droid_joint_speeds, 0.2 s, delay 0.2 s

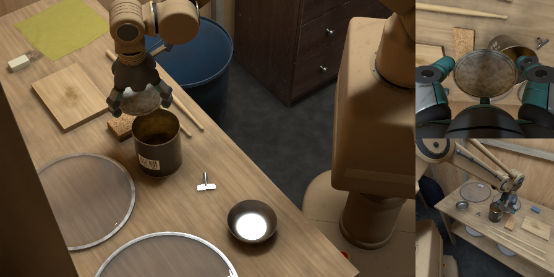R joints -17 47 128 0 90 -96, 637 183 174, 0 0 -100, -39 92 0, 107, tips 0 -63 120, 56 32 120, -56 32 120. Torso joints 154. Camera 303 1095 1177, 12 -62 -77, -99 -16 -2

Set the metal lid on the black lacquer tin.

[-0.14, -0.06, 0.09, 0.00, 0.00, 0.14, 0.31, 0.000, 0.000, 0.000, 0.000, 0.000, 0.000, 0.000, 0.000, 0.000, 0.000]
